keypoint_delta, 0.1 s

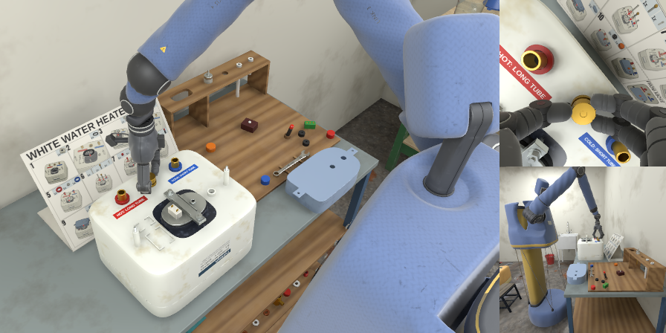R -203 898 854, 0 100 4, -5 -4 100, 22, tips 0 -24 158, 15 19 160, -15 22 160. Base. Camera 1113, 5 70 71, 100 -7 0

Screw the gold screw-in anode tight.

R500500499487500516512501482t500503499i500496498m500493497 B500500500
